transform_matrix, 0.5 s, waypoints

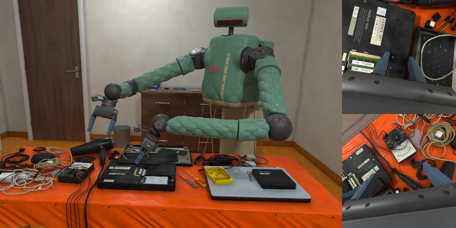R 944 -99 172, 49 18 -85, 35 -94 0, 110. L 829 58 49, 36 -37 -86, -71 -71 0, 45. Camera 1463 961 530, -66 -71 -23, -74 68 2
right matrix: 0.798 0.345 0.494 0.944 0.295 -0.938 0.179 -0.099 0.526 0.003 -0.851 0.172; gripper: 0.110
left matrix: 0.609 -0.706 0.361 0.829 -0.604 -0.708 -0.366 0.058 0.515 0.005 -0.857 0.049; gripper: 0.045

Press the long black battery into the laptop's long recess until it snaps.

right matrix: 0.799 0.345 0.493 0.945 0.296 -0.938 0.178 -0.099 0.524 0.003 -0.852 0.171
left matrix: 0.609 -0.706 0.361 0.830 -0.605 -0.708 -0.365 0.058 0.513 0.004 -0.858 0.047; gripper: 0.033
